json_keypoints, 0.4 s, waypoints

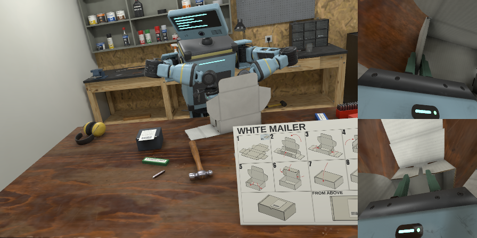R 505 -114 83, 7 2 -100, -100 -5 -7, 43. L 486 111 48, 50 3 -87, 7 -100 1, 11. Base. Camera 1824 -467 633, -92 11 -37, 18 97 -15
{"right": {"points": [496.6, -116.2, 202.2, 536.0, -113.0, 84.7, 473.3, -115.9, 80.4]}, "left": {"points": [425.9, 107.7, 151.5, 486.7, 95.4, 47.7, 484.5, 126.5, 47.4]}, "base": [0.0, 0.0, 0.000]}

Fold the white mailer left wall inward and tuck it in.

{"right": {"points": [497.7, -116.8, 189.8, 536.0, -114.6, 71.8, 472.6, -117.6, 68.2]}, "left": {"points": [426.1, 110.0, 125.0, 491.5, 100.8, 23.8, 489.2, 129.2, 23.7]}, "base": [0.1, 0.0, 0.000]}
